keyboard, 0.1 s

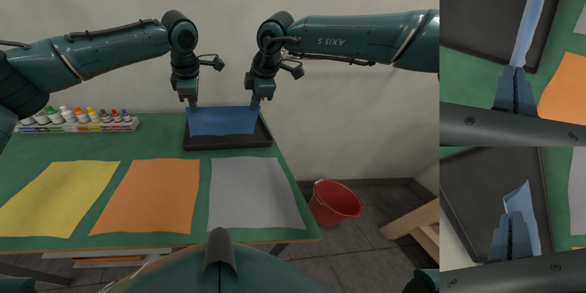R 115 223 459, -2 95 32, 4 32 -95, 2. L -85 223 448, -1 95 31, 4 31 -95, 2. Base. Head 0 41. Camera 400, 0 66 75, 100 0 0

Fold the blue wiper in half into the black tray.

R> f1 w13 i2 x2 L> w12 i2 x1
